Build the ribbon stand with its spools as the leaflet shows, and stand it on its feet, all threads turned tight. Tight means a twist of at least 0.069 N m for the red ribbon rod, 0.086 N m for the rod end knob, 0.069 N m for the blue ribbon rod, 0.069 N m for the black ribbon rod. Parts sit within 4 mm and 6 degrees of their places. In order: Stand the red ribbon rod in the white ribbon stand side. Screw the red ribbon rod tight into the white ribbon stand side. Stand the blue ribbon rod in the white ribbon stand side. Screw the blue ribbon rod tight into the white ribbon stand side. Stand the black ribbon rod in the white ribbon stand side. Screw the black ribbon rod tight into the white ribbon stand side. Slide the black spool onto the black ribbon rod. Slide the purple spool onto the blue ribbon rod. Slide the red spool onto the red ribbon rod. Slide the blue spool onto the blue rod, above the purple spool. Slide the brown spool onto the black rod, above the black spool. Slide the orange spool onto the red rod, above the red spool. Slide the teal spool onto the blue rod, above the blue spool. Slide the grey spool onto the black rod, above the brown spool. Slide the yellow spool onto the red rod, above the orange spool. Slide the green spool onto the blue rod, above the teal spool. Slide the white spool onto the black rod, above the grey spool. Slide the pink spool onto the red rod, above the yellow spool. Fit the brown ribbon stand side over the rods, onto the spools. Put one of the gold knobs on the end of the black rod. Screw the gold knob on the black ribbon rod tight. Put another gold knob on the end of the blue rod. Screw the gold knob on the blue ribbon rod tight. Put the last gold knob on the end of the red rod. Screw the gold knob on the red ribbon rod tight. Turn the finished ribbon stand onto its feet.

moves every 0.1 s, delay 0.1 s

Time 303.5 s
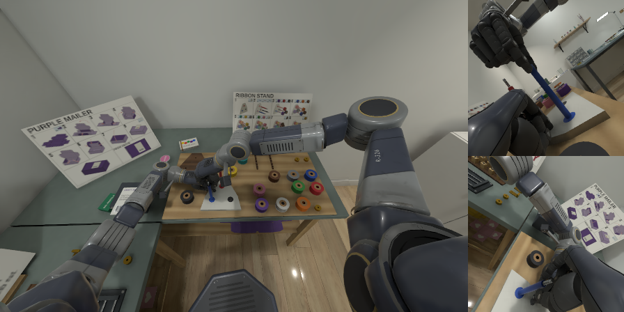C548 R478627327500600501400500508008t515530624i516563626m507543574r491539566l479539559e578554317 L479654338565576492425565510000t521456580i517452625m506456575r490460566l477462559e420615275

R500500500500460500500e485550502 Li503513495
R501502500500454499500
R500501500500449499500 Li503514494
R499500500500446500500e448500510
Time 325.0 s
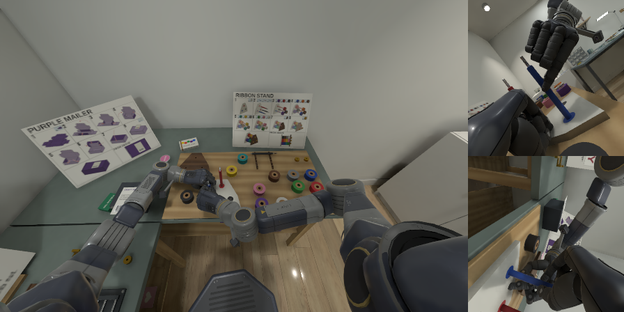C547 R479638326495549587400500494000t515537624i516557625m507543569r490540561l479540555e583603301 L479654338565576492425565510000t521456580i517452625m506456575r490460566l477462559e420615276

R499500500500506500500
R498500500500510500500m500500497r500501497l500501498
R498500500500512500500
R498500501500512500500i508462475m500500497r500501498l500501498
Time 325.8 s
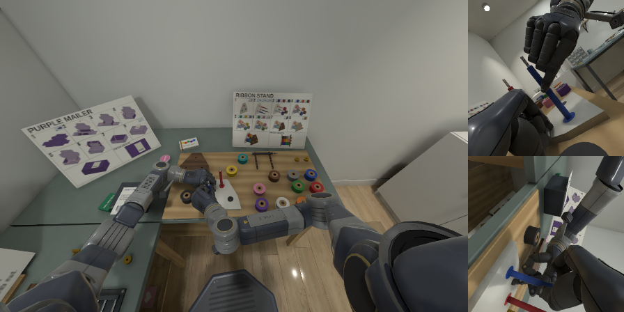C547 R478638326518550585402500521000t514536624i517556625m507544563r490542556l478541551e570614297 L479654338565576492425565510000t521456580i517452625m506456575r490460566l477462559e420615276

R499500501500512500500m500502499r500502499
R499501500500512500500t505526489i502478490m500501500r500501500
Rt505529487i502474487l501500501
R501501502501503500500t505532484i504470483
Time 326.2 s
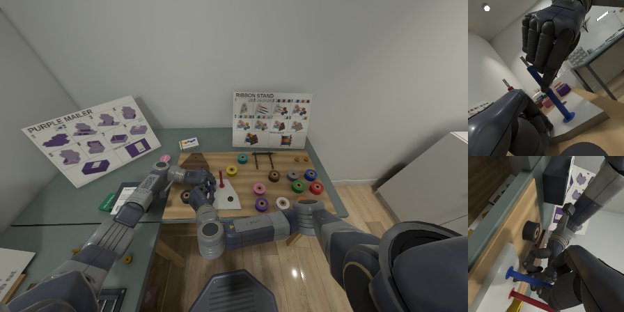C547 R478638326534550580408500539000t515537624i517556625m507545562r490543555l478542550e560619294 L480654338565576493425565510000t521456580i517452625m506456575r490460566l477462559e421615276

R502500502501501500500t507535481i507467481
Rt507539478i508464477
R501500502500501500500t507539477i508463476 L501511499
R502500506500506500500t503531482i507468479
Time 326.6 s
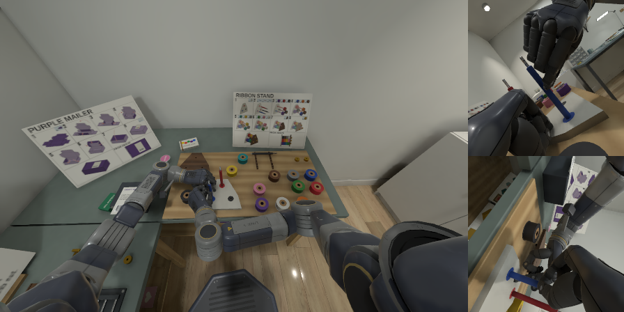C547 R478638325535550579408500540000t518543622i517552624m507545562r490543556l478542551e559619294 L480654339565576493425565510000t521456580i517452625m506456575r490460566l477462559e421615276

R501500507500510500500t503532480i507468478m500500501
R501500507501513500500t503533479i507467477
R502500507501514500500
R502500507500514500500t499508498i501493497m499498510r500497509l501497508e479497502
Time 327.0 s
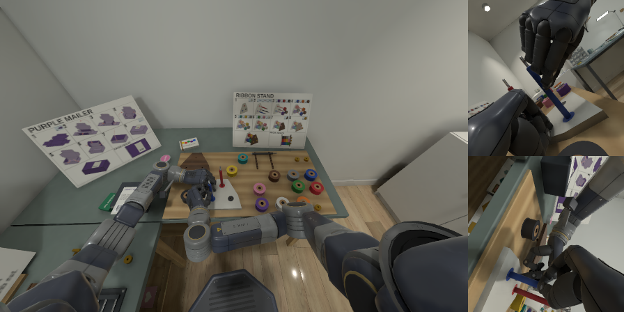C547 R477638326546550573415500553000t518542622i517551624m507545563r490543556l478542551e552620293 L480654339565576493425565510000t521456580i517451625m506456575r490460566l477462559e421615277

R502500507500513500500t501523490i504479489m499498508r500498507l501497506e481496503
R503500506501508500500t503536479i507467477m500499503r500499503l500499502 Li503514494
Rt503534480i507468479m500500497r500500497l500500498
Rt498501500i500501500m500500504r500499504l500500503
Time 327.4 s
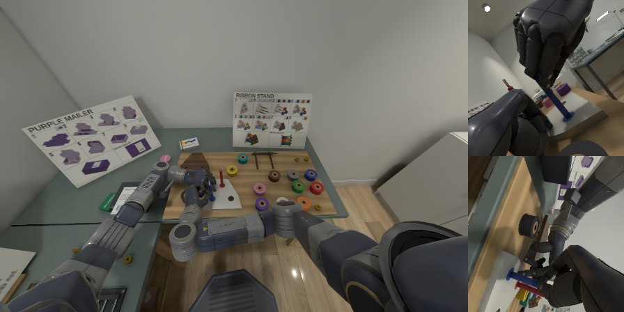C547 R477638326556550566424500565000t517543623i517552624m506543569r490541561l479540556e544620293 L480654339565576493425565510000t521456580i517451625m506456575r490460566l477462559e421615277

Rt500517493i503485493m500500503r500500503l500499503
R501500501500500500500t503531483i506471483m500501500r500501501l500501500 Li503515494
Rt502528485i504472484m500500497r500500497l501500497
Ri500474484m500500497r500500497l501501498
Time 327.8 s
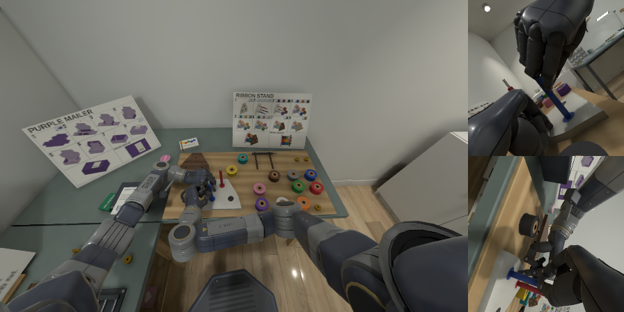C547 R477638325557550566424500565000t517544623i520552624m506544570r490541563l478540557e543620293 L480654339565576493425565510000t521456580i517452625m506456575r490460566l477462559e421615276

Rt502522489i502478488m500500497r500500497l500501498
Rt502518492i503483491l500501498
R501500500500500500500t501512495i501488495r499501499
Rt501507498i501493498m500500501l500499500
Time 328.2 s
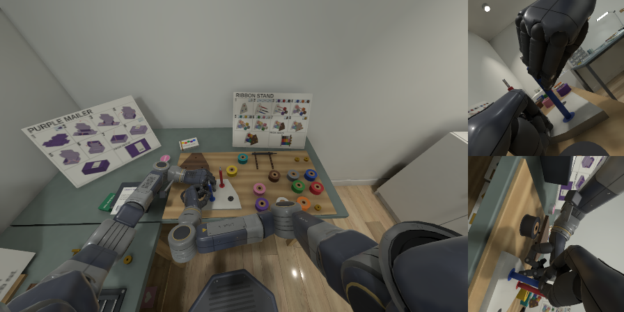C547 R477639325556550566424501565000t516543623i517553624m506544567r490541560l479541554e543620293 L480654338565576493425565510000t521456580i517452625m506456575r490460566l477462559e421615276

Rt500501499i501498499r500500501l500499501
Rm500500502r500500502l500499502
Rt500503498i501495498m500500502
R501499502t500503499i500496499r500500502 Li503513495
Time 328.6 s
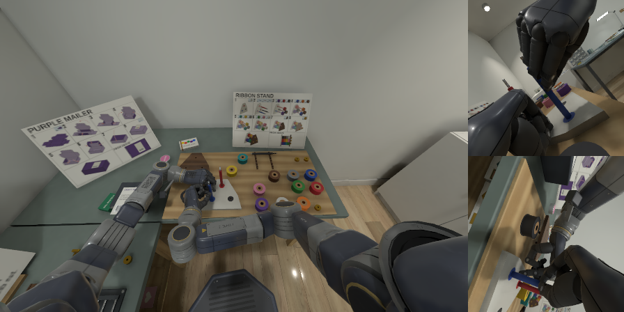C547 R477639325557550566424501565000t516542623i517554624m506544569r490541561l478540555e543620292 L480654338565576493425565510000t521456580i517452624m506456575r490460566l477462559e421615276

R503498506501501501500t500497500i500502500m500500502r500500502l501500502
R504498507t499489501i498509501m500500502r500500502 Li502512495
R504499505t498486501i498512501m500500502r500500502l500500503
Rt498486502i498511502m500500502r500500502l500500502 Li502511495
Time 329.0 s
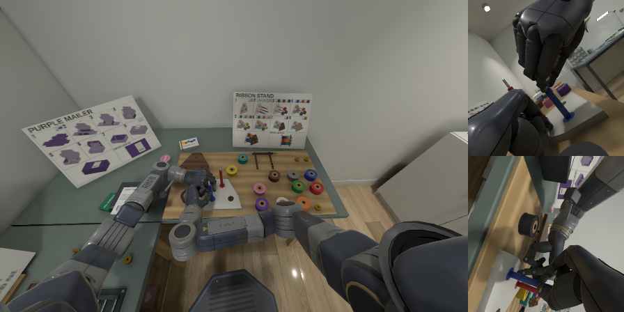C547 R477638326557550566424500565000t517537623i516559625m506544571r490541563l479540557e543620293 L480654339565576493425565510000t521456580i517452624m506456575r490460566l477462559e421615276

Rt499493501i499506501m500500502r500500502
R501500500500497500500t500498500i500502500m500500502l501500501
R502500499500491500500t500501500r500499501
R503500499500484499500t500502500m500500501r500499501
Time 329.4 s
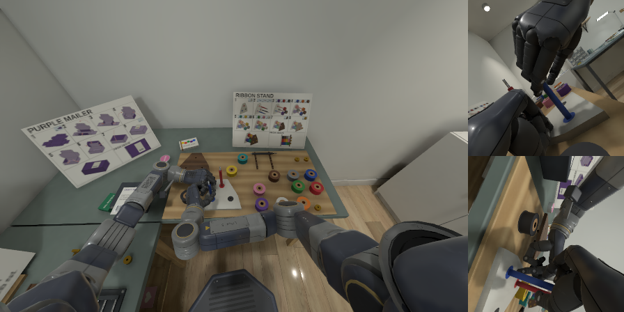C547 R478638327554550568422500563013t515527624i515566626m506544573r490541565l479539559e545620293 L480654338565576493425565510000t521456580i517453624m506456575r490460566l477462559e421615276

R504500499500476500500e543498502
R505500499500471500500e555490506
R506500499500468500500e560479511
R505500499499467500500e560466516 L500511498
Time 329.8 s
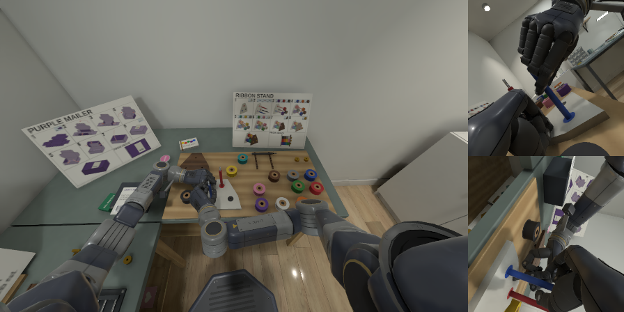C547 R478638327531549582406500535011t515529624i515566626m506544574r490540566l479539559e562619294 L480654338565576493425565510000t521456580i517453624m506456575r490460566l477462559e421615276

R506501500499467500500
R506501500499471500500
R504501500499481499500
hold
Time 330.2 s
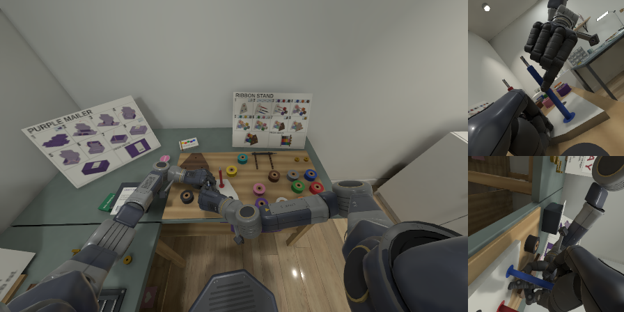C547 R479638326487549586401500485011t515529624i515566626m506544574r490540566l479539559e586602299 L479654338565576493425565510000t521456580i517453624m506456575r490460566l477462559e420615276

R499500501499503500500
R498500501500506500500
R498500500500504500500 Li501509496
hold
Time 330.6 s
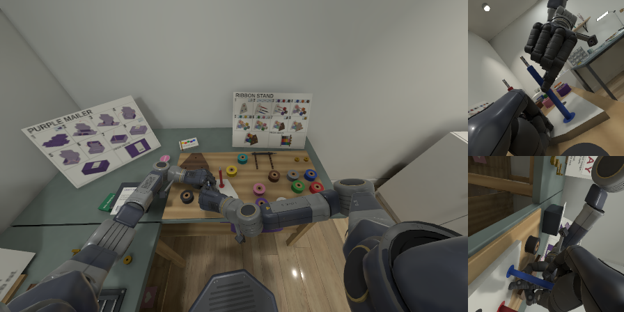C547 R479638326489550586401501486011t515529624i515566626m506544574r490540566l479539559e587601300 L479654338565576493425565510000t521456580i517453624m506456575r490460566l477462559e420615276

hold
Li502511495
R500500500500501500500t500504500i500496500 L501510498i502512495
R499500501500503500500
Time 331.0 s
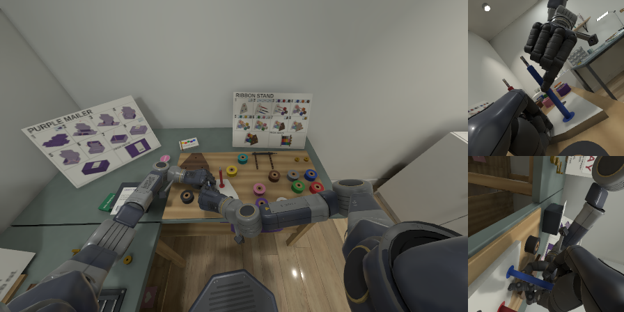C547 R479638326489550586401501487011t515529624i515566626m506544574r490540566l479539559e586601300 L479654338565576493425565510000t521456580i517451625m506456575r490460566l477462559e420615276

R499500501500504500500t500504500
Rt500504500i500496500 Li502513495
R500500499501501500500i500496500
R500499500501501500500t500504500
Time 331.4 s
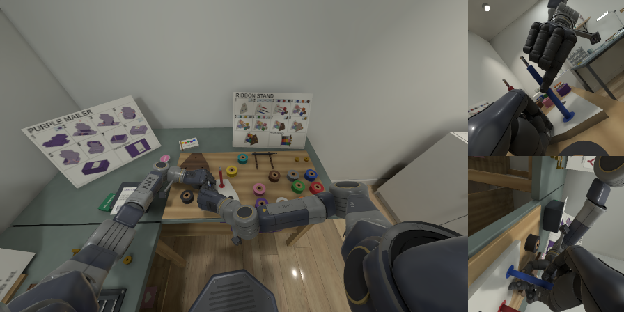C547 R479638327493550586400501492004t515534624i516561626m506544574r490540566l479539559e585603299 L479654338565576493425565510000t521456580i517451625m506456575r490460566l477462559e420615276

R500500500500501500500t500502500i501496500
Rt500505498i501494498
Rt502521491i504478490m500500498r500500498l500500498
R500500500500501500500t504536481i507465479m500500497r500500497
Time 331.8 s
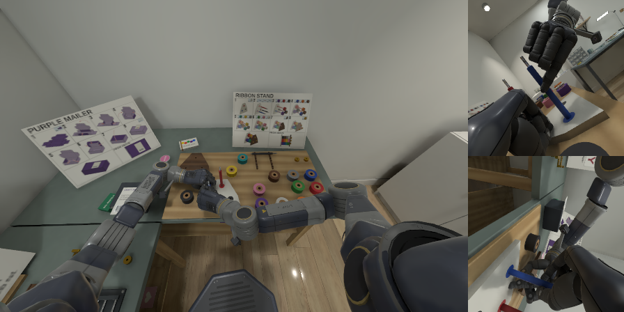C547 R479638327494550587400501493001t515535624i516558626m506544574r490540566l479539559e584604299 L479654338565576493425565510000t521456580i517452624m506456575r490460566l477462559e420615276

Rt506540477i509462475m500500497l500500497
Rm500500497r500500497
Ri509462476m500500497r500500497l501501498
R500500499500501500500m500500497r500500497l501501498 Li502511495
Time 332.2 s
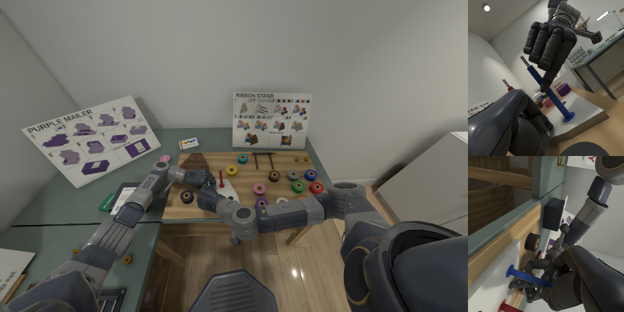C548 R479638327495550587400501494000t515537623i516557625m506544570r490540562l479540556e584604299 L479654338565576493425565510000t521456580i517452624m506456575r490460566l477462559e420615276

R499500499500503500500m500500497r500500497l501501498
R498499499500507500500 Li502510496
R498499498500511500500m500500497r500501497l500500498 Li502511495
R497500498500513500500
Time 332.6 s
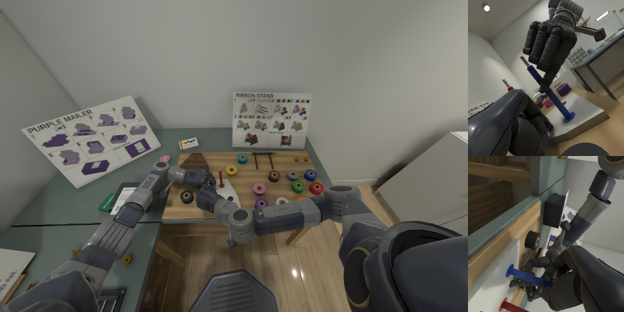C548 R479638327501550587400500501000t515538623i516557625m507544567r490540559l479541554e581607298 L479654338565576493425565510000t521456580i517453624m506456575r490460566l477462559e420615276

R497500499500513500500m500500497l500500498
R498499499500512500500
R498499499500512500500m500501497r499501499l500501499
R498500499500513500500 Li502510495
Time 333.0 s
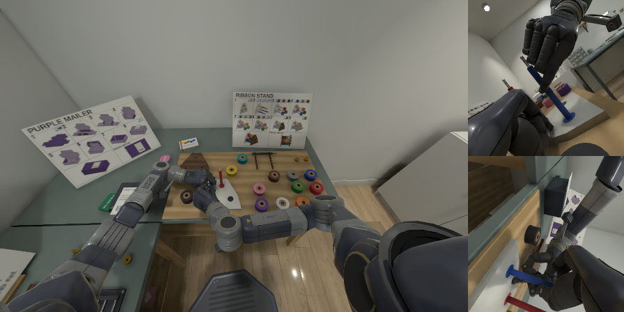C547 R479638327517550585402500520000t515537623i516557625m507544564r490541557l479541552e572615295 L480654338565576493425565510000t521456580i517453624m506456575r490460566l477462559e420615276

R498499499500513500500 Li502510495
R498499500501512500500r500501499l500501499e475508497 Li501509496
R498500499501510500500
Li501507496
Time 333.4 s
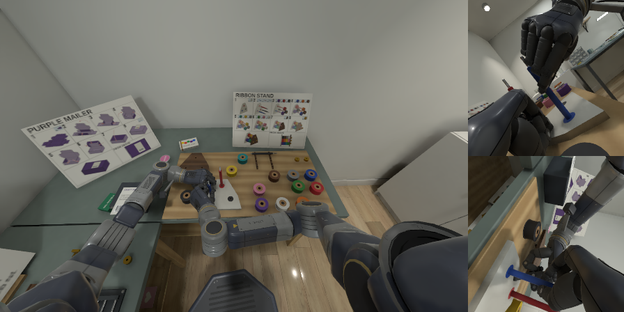C547 R478638327532550581407500537000t514537624i516556624m507545562r490542556l478542551e562619292 L479654338565576493425565510000t521456580i517452625m506456575r490460566l477462559e420615276

Li501509496
R500499499
hold
R499499499500502500500
R499499498500504500500
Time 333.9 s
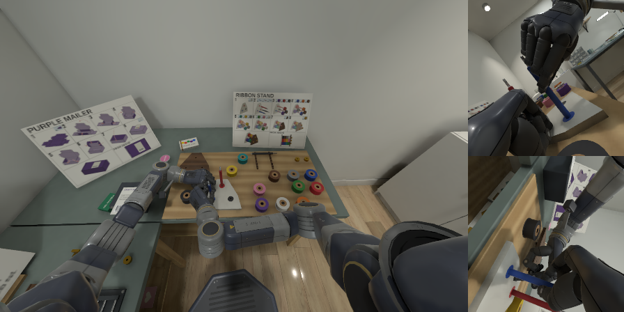C548 R479638327534550580408500540000t514537624i516556624m507545562r490542556l478542551e560620292 L479654338565576492425565510000t521456580i517450625m506456575r490460566l477462559e420615275

R498499497500506499500t508540476i508464477r500501500 Li502511495
R498499498500506499500 Li502512495
R498499498500506500500
R498499498500506500500 Li502513495
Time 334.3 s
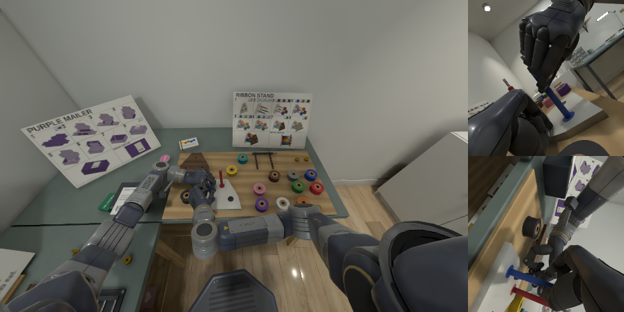C548 R478638327541549577412500547000t514537624i516556624m507545562r490543556l478542551e556621291 L479654338565576492425565510000t521456580i517450625m506456575r490460566l477462559e420615275

R499499498500505500500
R499499497 Li502513495
hold
Li502513495
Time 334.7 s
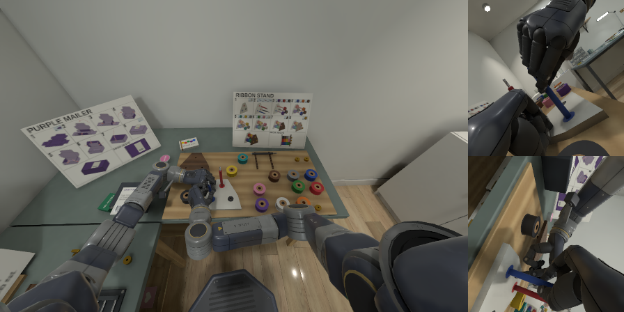C548 R478638327546549574415500552000t514537624i516556624m507545562r490543556l478542551e553621291 L479654338565576492425565510000t521456580i517451625m506456575r490460566l477462559e420615275

Li503514495
R500500500
hold
hold
hold
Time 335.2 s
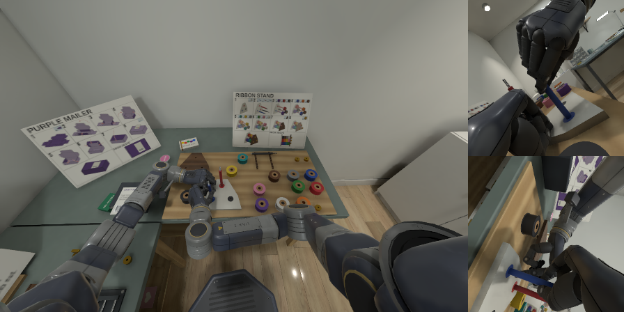C548 R478638327546549574415500552000t515537623i516556624m507545562r490543556l478542551e553621291 L479654338565576493425565510000t521456580i517452625m506456575r490460566l477462559e420615275

R500500500
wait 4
R500500500t508539477i508464478
Li503513494
hold
hold
R499500498t505527488i505475488 Li503515494
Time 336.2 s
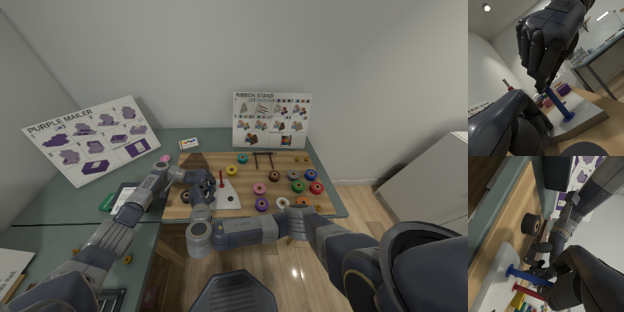C547 R479638328546549574415500552000t515538623i516556624m507545562r490543556l478542551e553621291 L479654338565576493425565510000t521456580i517452625m506456575r490460566l477462559e420615276

R498500496t501507498i501494498
R498500496t500499500i500501500
Rt500498500i500502500 Li503514494
Rt501497499i500502499
